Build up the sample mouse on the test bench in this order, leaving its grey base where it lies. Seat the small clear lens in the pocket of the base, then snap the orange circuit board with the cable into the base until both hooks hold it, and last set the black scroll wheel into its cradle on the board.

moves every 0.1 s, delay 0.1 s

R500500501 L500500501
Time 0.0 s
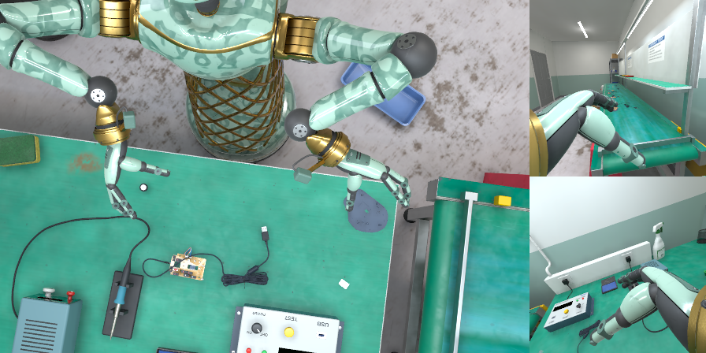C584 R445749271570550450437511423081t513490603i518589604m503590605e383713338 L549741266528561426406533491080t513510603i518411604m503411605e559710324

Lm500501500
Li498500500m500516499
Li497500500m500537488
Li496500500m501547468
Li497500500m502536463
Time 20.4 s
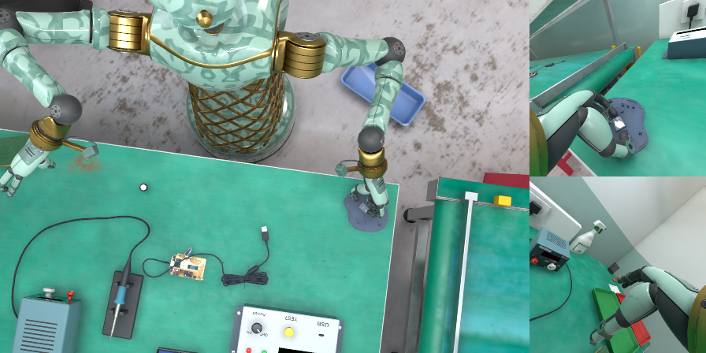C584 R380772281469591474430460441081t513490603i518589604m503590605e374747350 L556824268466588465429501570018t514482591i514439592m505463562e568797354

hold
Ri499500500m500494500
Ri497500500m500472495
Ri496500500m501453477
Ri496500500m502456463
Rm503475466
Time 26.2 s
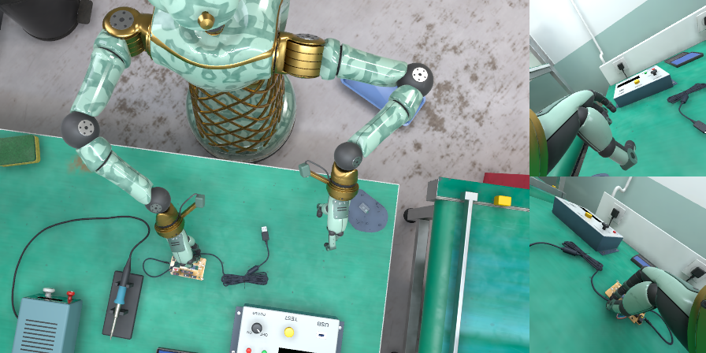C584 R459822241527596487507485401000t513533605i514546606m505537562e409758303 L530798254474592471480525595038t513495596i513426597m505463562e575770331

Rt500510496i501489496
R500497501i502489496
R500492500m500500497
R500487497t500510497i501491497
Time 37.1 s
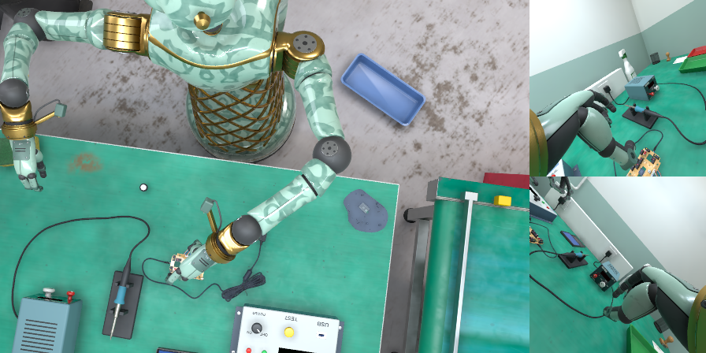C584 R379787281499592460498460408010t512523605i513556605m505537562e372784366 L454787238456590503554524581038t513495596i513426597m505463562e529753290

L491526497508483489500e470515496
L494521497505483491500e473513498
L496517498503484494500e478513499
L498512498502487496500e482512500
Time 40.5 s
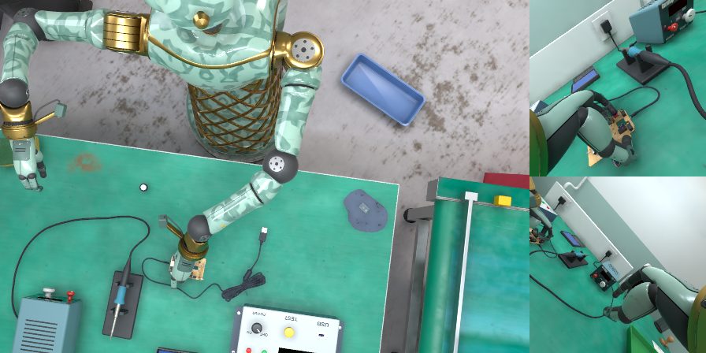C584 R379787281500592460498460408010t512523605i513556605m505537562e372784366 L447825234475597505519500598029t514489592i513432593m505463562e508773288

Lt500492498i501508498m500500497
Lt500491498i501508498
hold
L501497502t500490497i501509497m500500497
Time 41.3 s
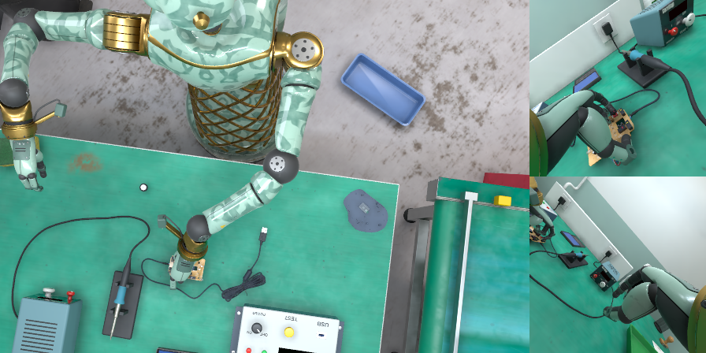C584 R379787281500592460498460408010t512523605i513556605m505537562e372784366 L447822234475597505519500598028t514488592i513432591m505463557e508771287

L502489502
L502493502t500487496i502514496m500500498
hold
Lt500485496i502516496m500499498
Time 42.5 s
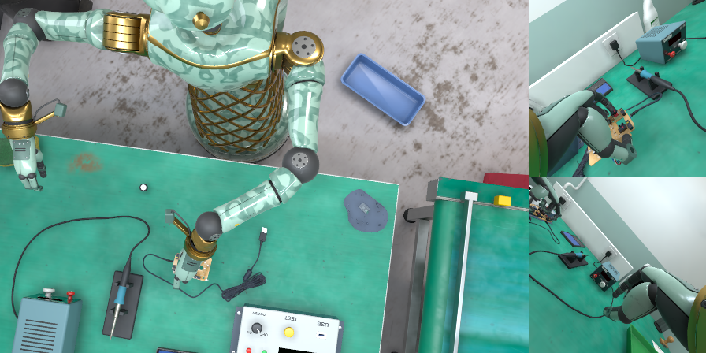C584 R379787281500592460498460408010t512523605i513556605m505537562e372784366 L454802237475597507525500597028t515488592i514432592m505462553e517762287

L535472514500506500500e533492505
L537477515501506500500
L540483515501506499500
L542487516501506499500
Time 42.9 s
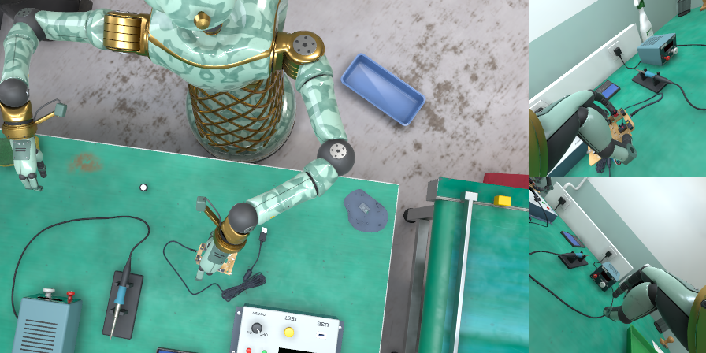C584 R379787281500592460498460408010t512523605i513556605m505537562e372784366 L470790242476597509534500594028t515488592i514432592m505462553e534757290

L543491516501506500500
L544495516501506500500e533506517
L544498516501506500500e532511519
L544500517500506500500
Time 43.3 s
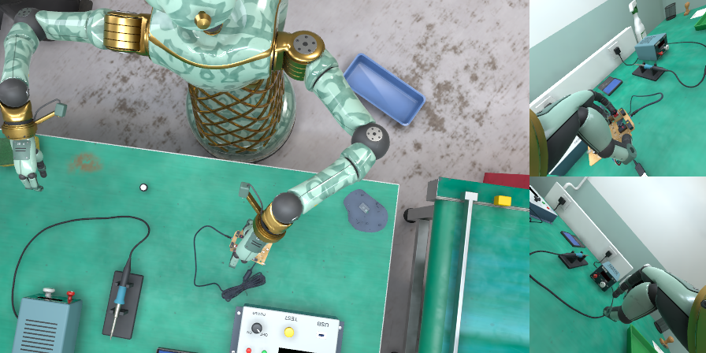C584 R379787281500592460498460408010t512523605i513556605m505537562e372784366 L488787249477596512543499590028t515488592i514432592m505462553e550757297

L544501516500506499500
L544501516501506499500
L545501516501506499500
L544501516501506500500
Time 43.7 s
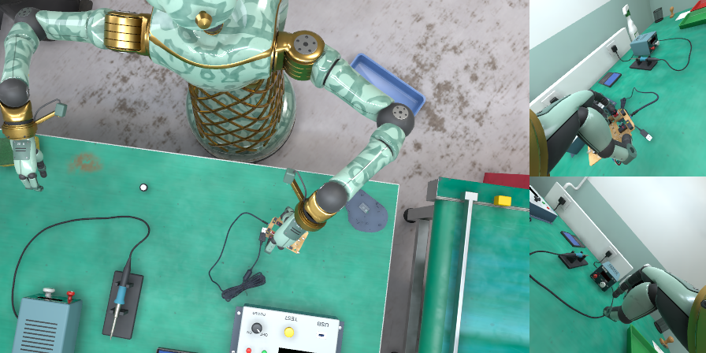C584 R380787281500592460498460408010t512523605i513556605m505537562e372784366 L508787256478597514551499586028t515488592i514432592m505462553e563761308

L544500516501506500500
L544501516501506499500
L544503516501505499500
L543505516501505499500
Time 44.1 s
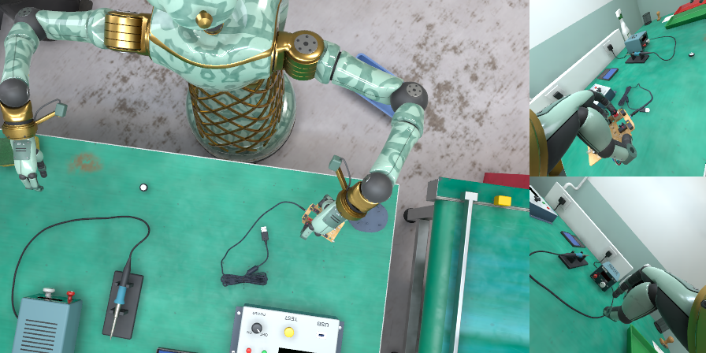C584 R380787281500592460498460408010t512523605i513556605m505537562e372784366 L527787263480597516558499581028t515488592i514432592m505462553e571764319

L542511516500506499500
L539517515500506500500
L533526512501506500500
L526534510501506499500
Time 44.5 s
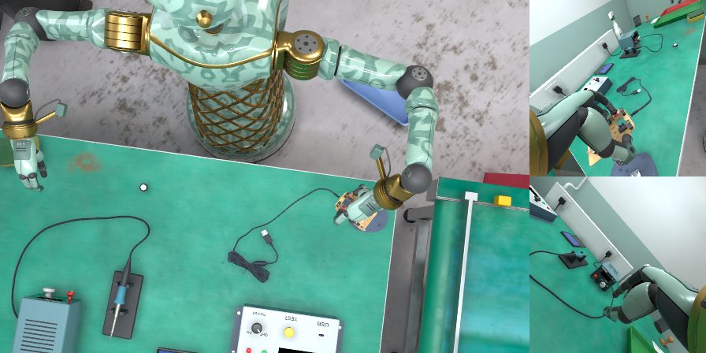C584 R380787281500592460498460408010t512523605i513556605m505537562e372784366 L545793269481596518565499576028t515488592i514432592m505462553e574767328

L518538507500506499500
L512537505500505499500
L508531504500503499500
L504523503500502499500
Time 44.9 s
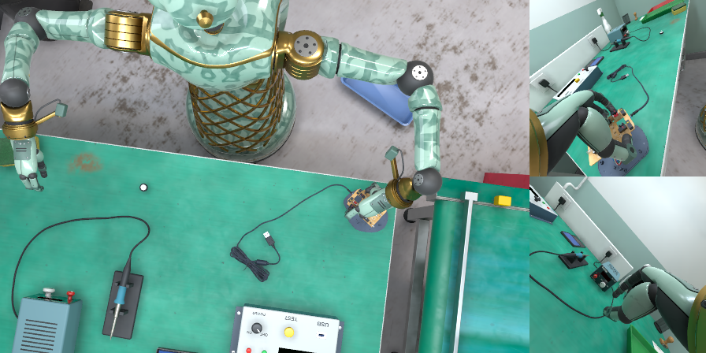C584 R380787281499592460498460408010t512523605i513556605m505537562e372784366 L552809272483596520571498571028t515488592i514432592m505462553e575769332

L501512502
L500503501
hold
hold
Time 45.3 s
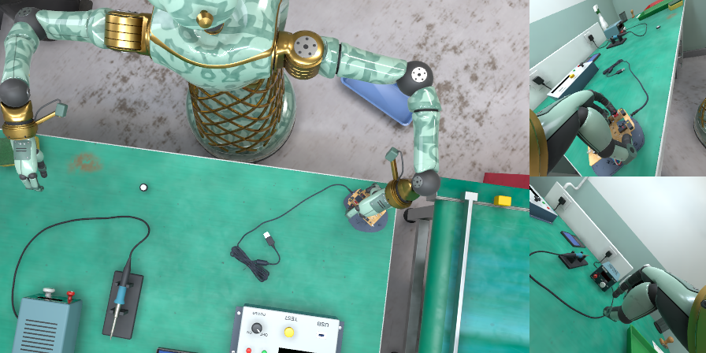C584 R380787281499592460498460408010t512523605i513556605m505537562e372784366 L553814272484596521572497570028t515488592i514432592m505462553e575770332

hold
hold
L498499500
hold
hold
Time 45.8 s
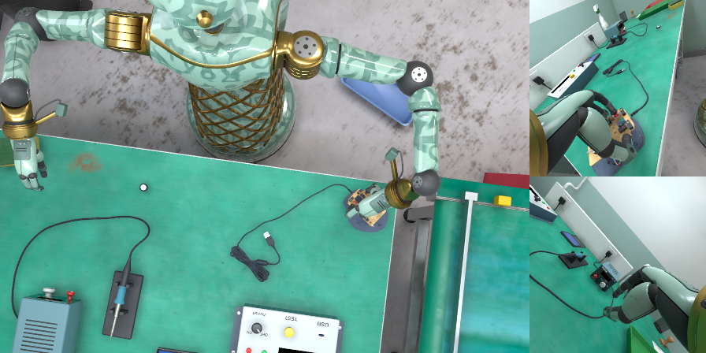C584 R380787281499592460498460408010t512523605i513556605m505537562e372784366 L553814272484597521572497570028t515488592i514432592m505462553e575770331

hold
L500507501
L501514500
L501515500
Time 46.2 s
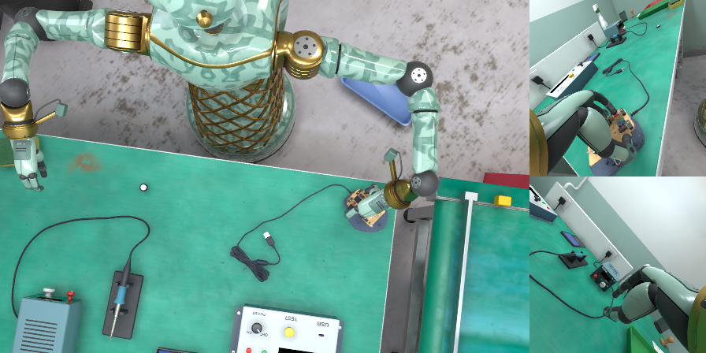C584 R380787281499592460498460408010t512523605i513556605m505537562e372784366 L553816272484597520572497570028t515488592i514432592m505462553e575770331

L500513501
L500510501
L499507501
L499504501
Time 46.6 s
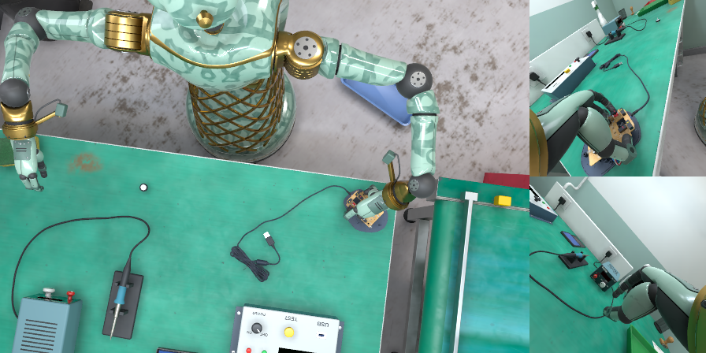C584 R380787281499592460498460408010t512523605i513556605m505537562e372784366 L553821272484596521572497570028t515488592i514432592m505462553e575770331

hold
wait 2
L500500501499500499500
L500501501
L500502501
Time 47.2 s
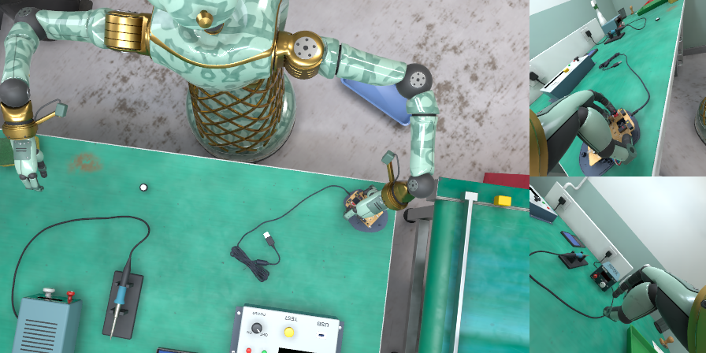C584 R380787281499592460498460408010t512523605i513556605m505537562e372784366 L553822272484597520572497570028t515488592i514432592m505462553e575770331

L500502501
L499502501
hold
L500500501
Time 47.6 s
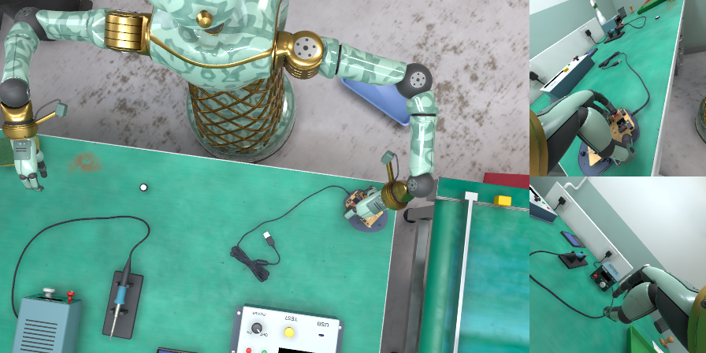C584 R380787281499592460498460408010t512523605i513556605m505537562e372784366 L553823272484597520572497570028t515488592i514432592m505462553e575770331

hold
hold
Lt499488497i501513497
Lt500496499i500505499
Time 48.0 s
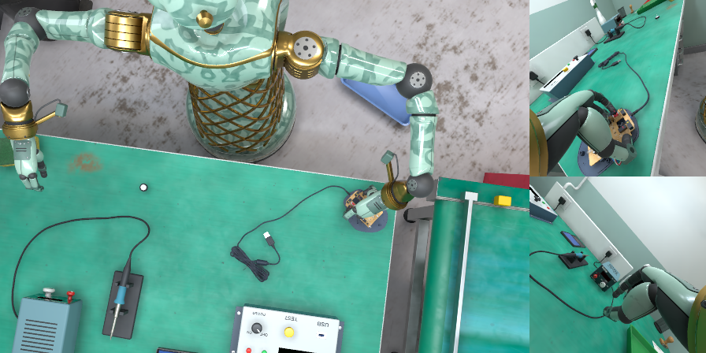C584 R380787281499592460498460408010t512523605i513556605m505537562e372784366 L553823272484597520572497570028t515488592i514432592m505462553e575771331

Lt500501500i500499500
Lt499502500i500497501
Lt500503501i500496503
Lt500505503i500495505
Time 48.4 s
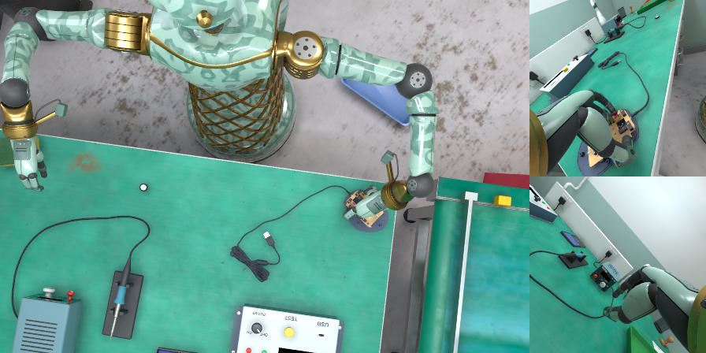C584 R380787281499592460498460408010t512523605i513556605m505537562e372784366 L553823272485597520572497570031t514490592i513430592m505462553e575771331

Lt500505503i500497503m500501504
Lt499503502m500501506
Lm500501506
L499499501m500500505
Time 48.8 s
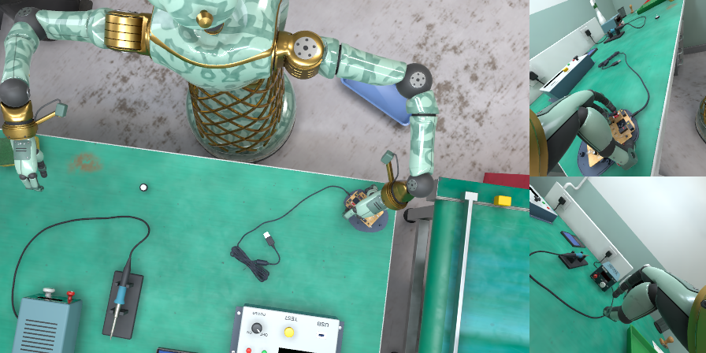C584 R380787281499592460498460408010t512523605i513556605m505537562e372784366 L553823272485597520572497570037t513495595i513426596m505464557e575771331

L499498501m500500504
L500494501
L500489501
L500484501
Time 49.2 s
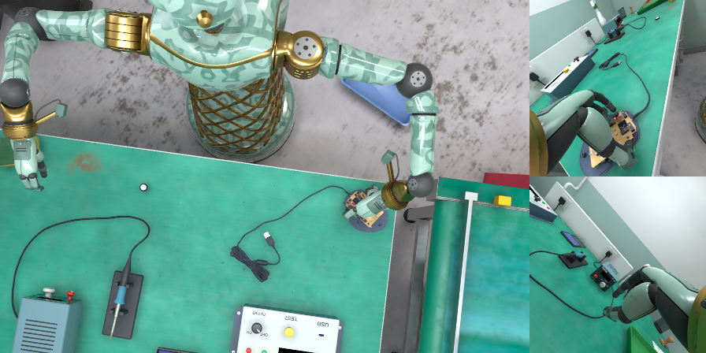C584 R380787281499592460498460408010t512523605i513556605m505537562e372784366 L553821272485597520572497570037t513495595i513426596m505464562e575770331

L500483501
L500488501
hold
hold
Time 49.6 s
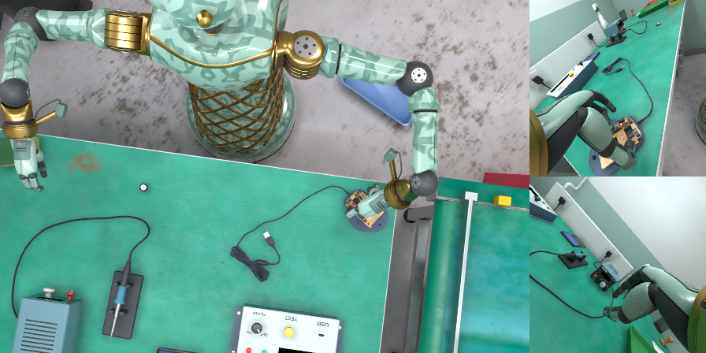C584 R380787281499592460498460408010t512523605i513556605m505537562e372784366 L553815272485597520572497570037t513495595i513426596m505464562e575770331

hold
Lt503498501i500498501m500500501
Lt524485503i501488501m499501513
Lt542466496i504472499m498476538
Lt544447482i506462490m498432537
Lt522438469i507468486m499414513
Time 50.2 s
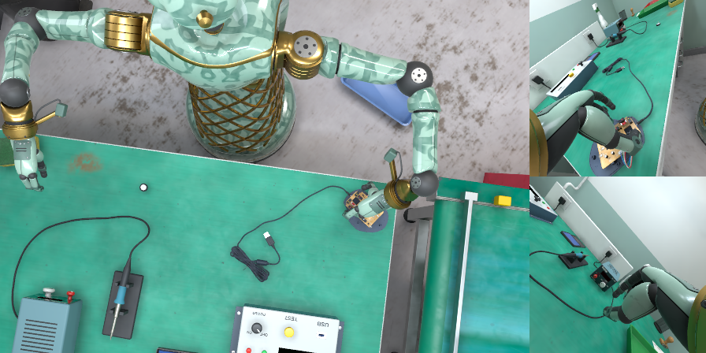C584 R380787281499592460498460408010t512523605i513556605m505537562e372784366 L553816272485597520572497570032t535483598i514414598m504463578e575770331

Lt496447469i506484489m500432490
Lt485467479i504492493
Lt490487492i501500500m500492494
Lt495502503i495518515m500516509
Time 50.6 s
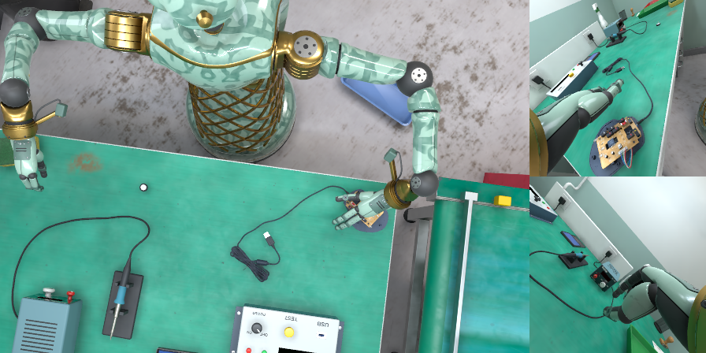C584 R380787281499592460498460408010t512523605i513556605m505537562e372784366 L553816272485597520572497570026t555419565i522383585m503378592e575770331

Lt493517510i492546524m500557512
Lt483529510i493568519m501581485
Lt474538502i498558507m502567463
Lt476532495i500534499m502533461
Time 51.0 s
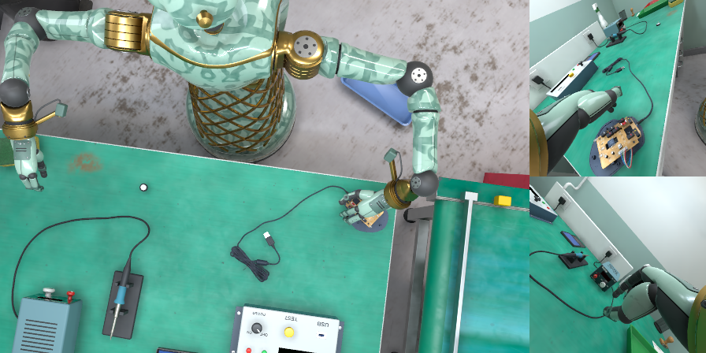C584 R380787281499592460498460408010t512523605i513556605m505537562e372784366 L553816272485597520572497570000t543430574i514421607m503431603e575770331

Lt484521496
Lt491509497i500504499m500501493
Lt496503498i500504499m500500497
L503500498496499502500t499502498
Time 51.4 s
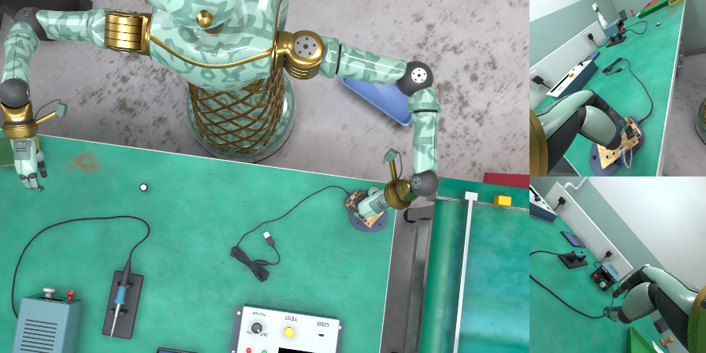C584 R380787281499592460498460408010t512523605i513556605m505537562e372784366 L553816272485597520572497570000t521461570i514456606m505463564e575770331

L510501492490497505500t499502498
L515502489486496508500
L516503488485497508500
L513505490488497505500t499500499
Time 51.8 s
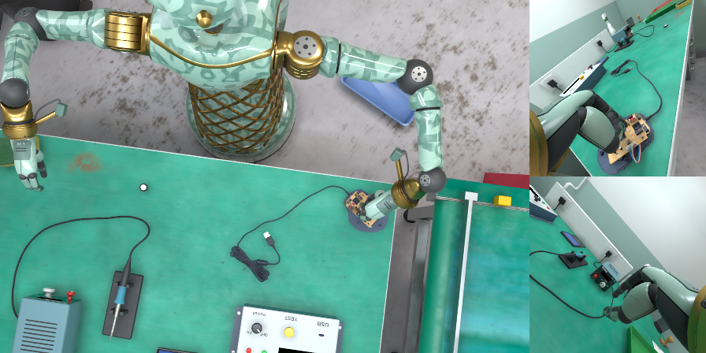C584 R380787281499592460498460408010t512523605i513556605m505537562e372784366 L557816268477597507569511572000t519463568i514460605m505463562e575770333

L508507494493498502500
L503508498
L500508500499500500500
L499506501
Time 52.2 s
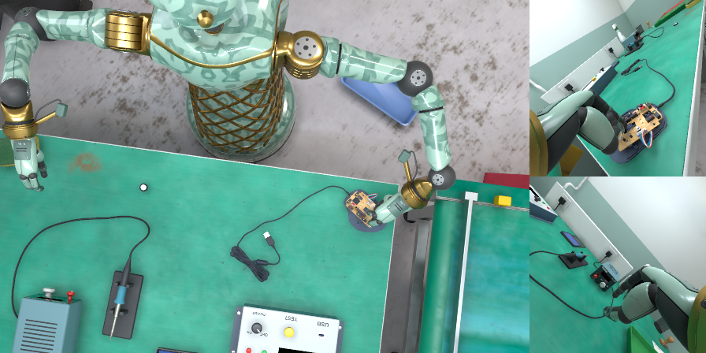C584 R380787281499592460498460408010t512523605i513556605m505537562e372784366 L561819265472596495566523571000t518463567i514460605m505463562e575771332

L500506501
L500508501i500499500
L500510501
L500511501
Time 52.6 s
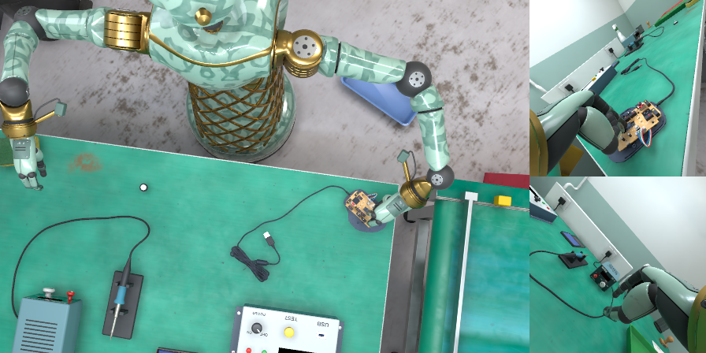C584 R379787281500591460498460409010t512523605i513556605m505537562e372784366 L560820265472596493566525571000t518463567i515461604m505463562e575771331

Li500498501
L501507502i499497501
L501500502
L500489500i500499500
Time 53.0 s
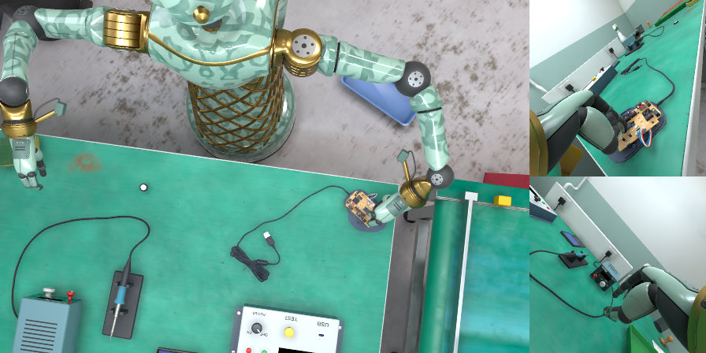C584 R379787281500592460498460409010t512523605i513556605m505537562e372783366 L561820265472596493566525571000t518463567i514460605m505463562e575771331

L499475500i500498501
L499474503i500498501
L499486503i500499501
L499496502
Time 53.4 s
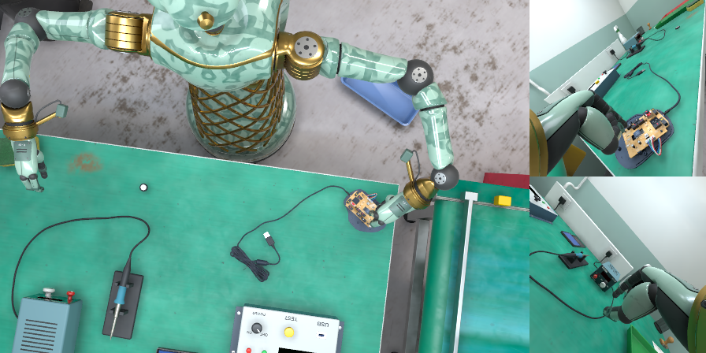C584 R380787280499592460498460408010t512523605i513556605m505537562e372784366 L561812264472596494566524571000t518463567i515460605m505463562e575771333

hold
hold
hold
hold
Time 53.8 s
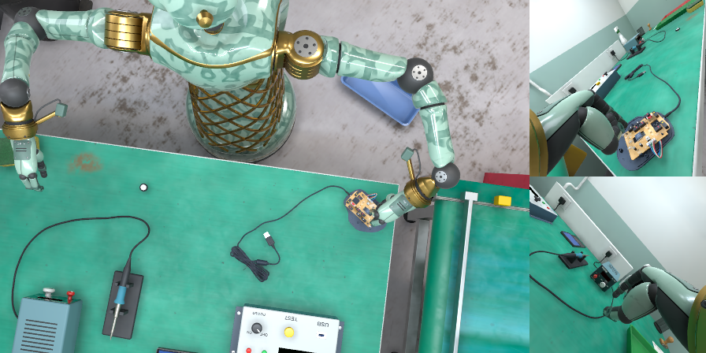C584 R380787281499592460498460408010t512523605i513556605m505537562e372784366 L561812265472596494566524571000t518463567i515461604m505463562e575770333

Lt500500506i499491502
Lt498506524i497475504
Lt496526536i498464503
Lt496542530i499459499
Lt497542514i500469496
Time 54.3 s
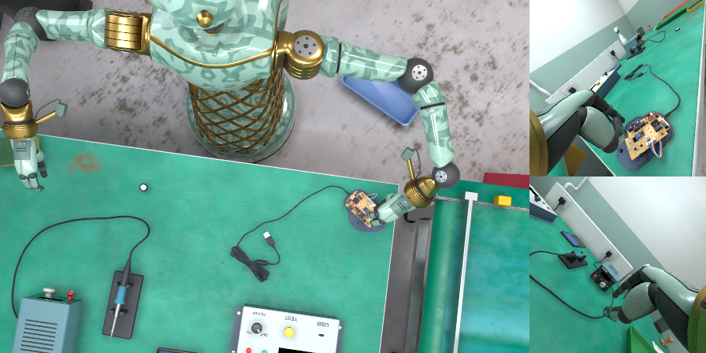C584 R380787281499592460498460408010t512523605i513556605m505537562e372784366 L561812265472596494566524571003t516468589i513442608m505463562e575770333

Lt498525502
Lt499512498
hold
hold
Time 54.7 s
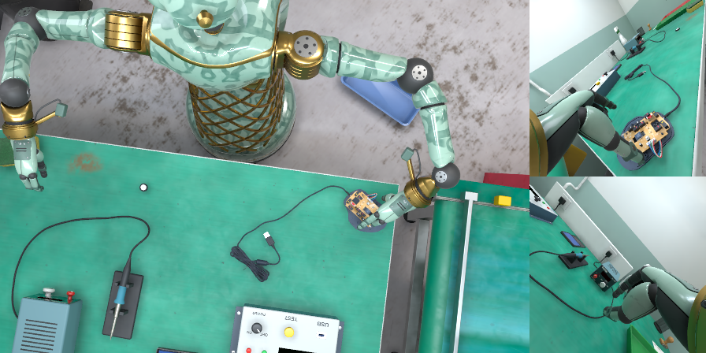C584 R380787281499592460498460408010t512523605i513556605m505537562e372784366 L561812265472596494566524571059t513509604i513412604m505463562e575770333

L484500501502500503500t500496501i500504501
L467500502504500505500t500487501i500512501
L456500504504500506500t500485501
L450500504505500507500t500488500i500512500
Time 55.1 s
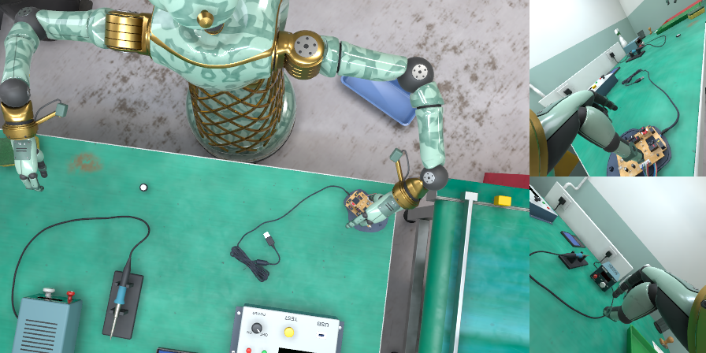C584 R380787281499592460498460408010t512523605i513556605m505537562e372784366 L551812265467595498565524572048t513502605i513420605m505463562e576771334

L448500504506500508500t500490500i500512500
L447500504506501508500t500488500i500513500
L447500504507501507500t500495500i500503500
L447501504508501506500t501486498i501511499m500500498
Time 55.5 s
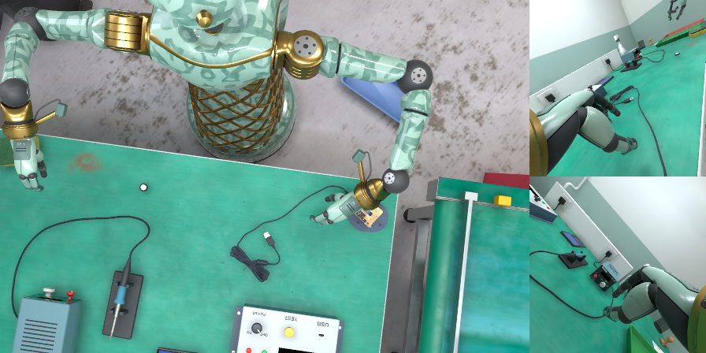C584 R380787281499592460498460408010t512523605i513556605m505537562e372784366 L528812267457590507563524574027t513488605i513434605m505463562e575771332

L447501503508501506500t500498500i500504500m500501500
L447500503508502505500t500498500m500500501
L447500503510503504500t500494499i500507499m500500501
L447500503511504503500t501483496i502517496m500500498
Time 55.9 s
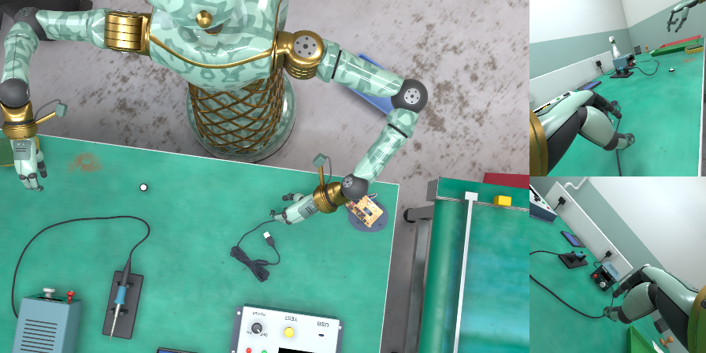C584 R380787281499592460498460408010t512523605i513556605m505537562e372784366 L504812269451585520563519575019t513483604i513439605m505464562e572769322

L447501503511505502500t500501500i500499500m500499500e475497460
L447501503512506502500m500500501e469499460
L447501503511505503500m500500501e466500463
L447500503509503504500e465503468
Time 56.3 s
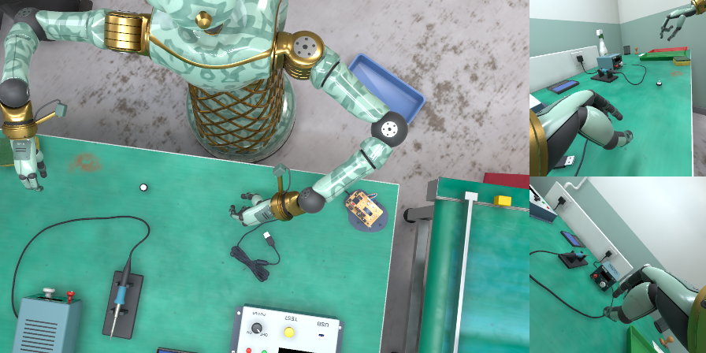C584 R379787281499592460498460408010t512523605i513556605m505537562e372784366 L481812270452578539569507572015t513480604i513441605m505463562e561768305

L448500503508502505500
L448501503508502506500
L448502503508502506500
L448502503508502505500
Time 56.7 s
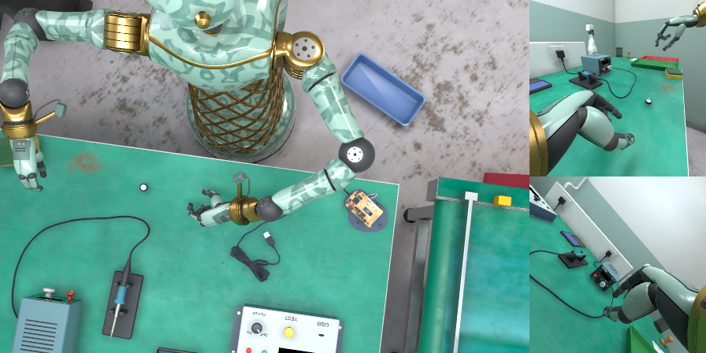C584 R379787281499592460498460408010t512523605i513556605m505537562e372784366 L457812272448569551572503570019t513483604i513439605m505464562e545770293

L450502504507502505500
L454503504506502505500
L465506505505501504500
L477508506503500503500
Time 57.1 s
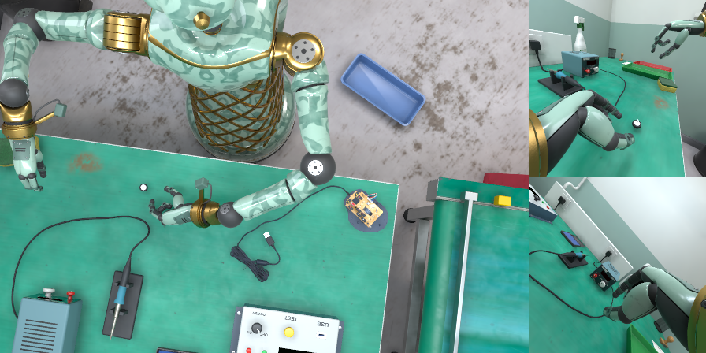C584 R379787281500592460498460408010t512523605i513556605m505537562e372784366 L436814274446560560574500567019t513483604i513439605m505464562e527775287

L489505504
hold
L501500501
hold
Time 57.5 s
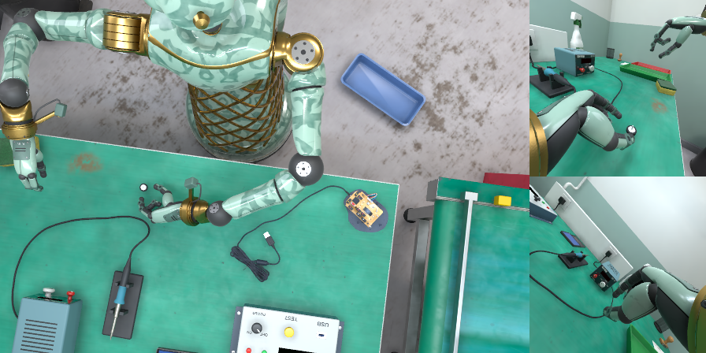C584 R379787281499592460498460408010t512523605i513556605m505537562e372784366 L431815275445557561574500567019t513483604i513439605m505464562e521778287

hold
hold
L502500501
hold
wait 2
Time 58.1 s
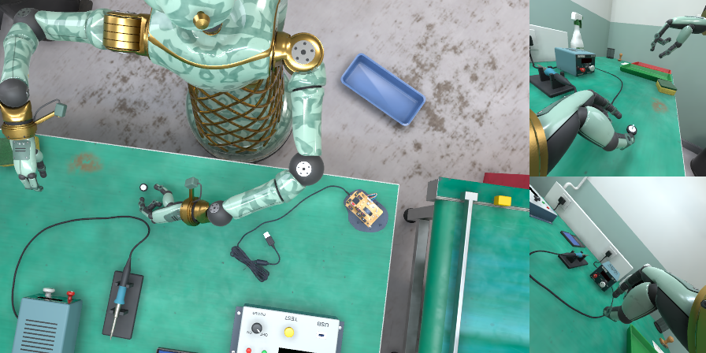C584 R379787281500592460498460408010t512523605i513556605m505537562e372784366 L431816275445558561574500567019t513483604i513439605m505464562e521779287

L497505504
L493510507
L493510507
L494508506
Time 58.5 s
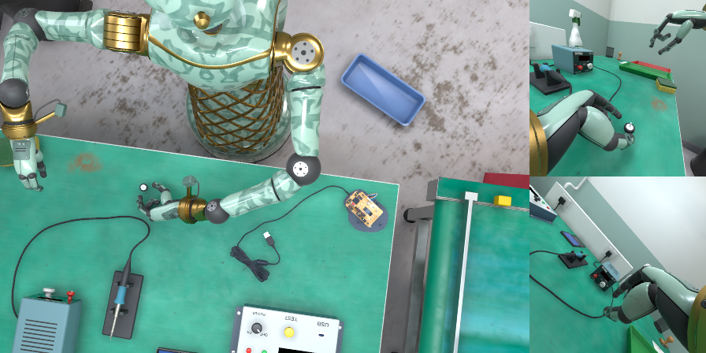C584 R379787281500592460498460408010t512523605i513556605m505537562e372784366 L429818277445557561574500567019t513483604i513439605m505464562e520780287

L496506506
L498504506
hold
hold
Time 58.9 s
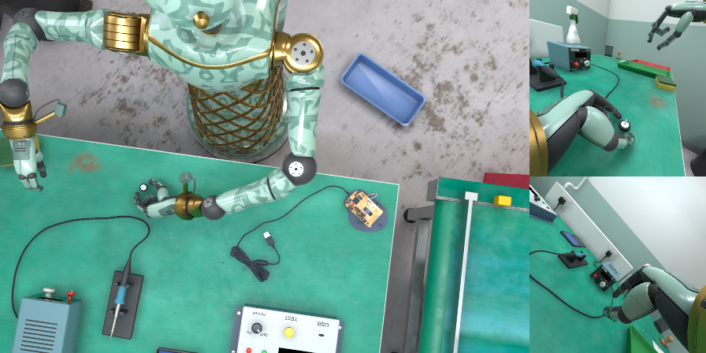C584 R379787281500592460498460408010t512523605i513556605m505537562e372784366 L427821279445557561574500567019t513483604i513439605m505464562e518782288

hold
Lt500495500i500504500
hold
Lt500495500
Lt500496500i500504500
Lt500496500
L501500501t500496500i500504500
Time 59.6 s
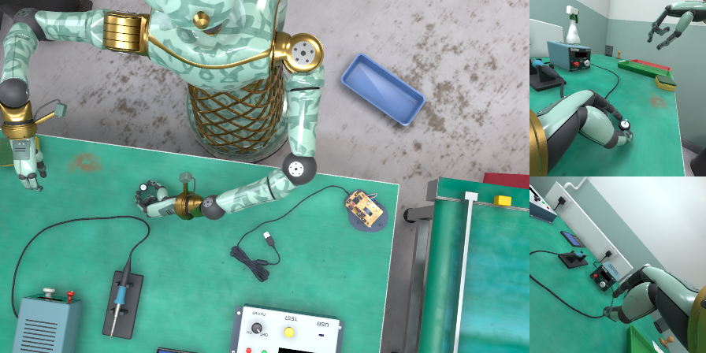C584 R379787281500592460498460408010t512523605i513556605m505537562e372784366 L427821279445558561574500567012t513478604i513443605m505464562e518782288

Lt500496500i500504500
Lt500497500i500504500
Lt499500500i500501500
Lt500496499i501504499m500500499
